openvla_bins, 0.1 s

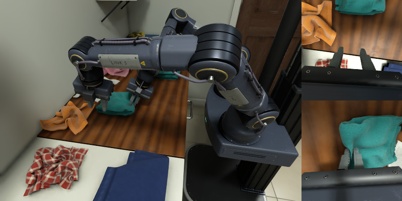R -85 15 862, -39 70 60, -91 -39 -14, 9. L -186 18 642, -9 62 78, 97 22 -6, 40. Base. Camera 1349, -3 -80 -61

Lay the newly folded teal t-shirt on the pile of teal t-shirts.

128 128 128 128 128 128 20 128 128 128 128 128 128 92 128 128 128
